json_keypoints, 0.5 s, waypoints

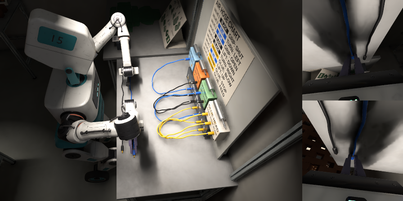R 316 -268 17, 0 -71 -70, 100 1 0, 13. L 311 348 17, -1 71 -71, -100 -1 0, 13. Base. Camera 374 -655 1037, 6 58 -82, 100 -10 0
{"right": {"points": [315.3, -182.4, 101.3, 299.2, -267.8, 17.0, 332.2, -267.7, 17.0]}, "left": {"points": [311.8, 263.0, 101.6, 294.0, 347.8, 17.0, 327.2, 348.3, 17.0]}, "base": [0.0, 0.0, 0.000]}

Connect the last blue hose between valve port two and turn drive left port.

{"right": {"points": [378.6, -148.4, 243.4, 402.5, -230.0, 158.1, 421.7, -223.8, 160.0]}, "left": {"points": [377.8, 256.8, 243.5, 401.4, 338.5, 158.3, 420.6, 332.6, 160.3]}, "base": [-0.1, 0.0, 0.000]}
